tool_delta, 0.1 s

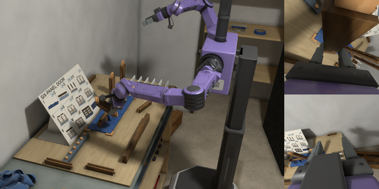R 43 594 1964, -83 49 26, 29 0 96, 60. L -134 891 1426, -35 82 45, -17 -53 83, 43. Base. Camera 1924, 1 49 87, 100 -3 0

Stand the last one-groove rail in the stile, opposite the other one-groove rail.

R500500500 L519534503509523540490 B500500500
